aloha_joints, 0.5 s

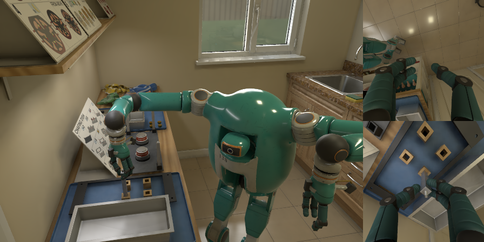R joints 78 73 -53 97 -87 98 130, 485 -316 144, 0 0 -100, -2 100 0, 12, tips 0 -15 144, 12 14 146, -12 14 146. L joints 82 99 -54 122 -71 94 73, 357 347 199, 0 1 -100, 89 47 0, 31, tips 0 25 145, 12 -24 147, -12 -24 147. Torso joints 471. Base. Camera 1014 376 775, -72 -54 -43, -59 80 -1
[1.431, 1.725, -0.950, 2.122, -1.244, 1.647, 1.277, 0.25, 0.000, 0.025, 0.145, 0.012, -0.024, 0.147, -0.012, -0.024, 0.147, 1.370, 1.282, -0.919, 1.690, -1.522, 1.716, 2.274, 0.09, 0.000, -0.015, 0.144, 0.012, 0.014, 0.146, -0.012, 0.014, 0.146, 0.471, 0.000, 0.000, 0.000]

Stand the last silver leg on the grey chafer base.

[1.430, 1.726, -0.951, 2.122, -1.244, 1.646, 1.276, 0.25, 0.000, 0.024, 0.145, 0.012, -0.024, 0.147, -0.012, -0.023, 0.147, 1.425, 1.287, -0.900, 1.670, -1.488, 1.779, 2.273, 0.00, 0.000, -0.006, 0.141, 0.012, 0.007, 0.144, -0.012, 0.007, 0.144, 0.471, 0.000, 0.000, 0.000]
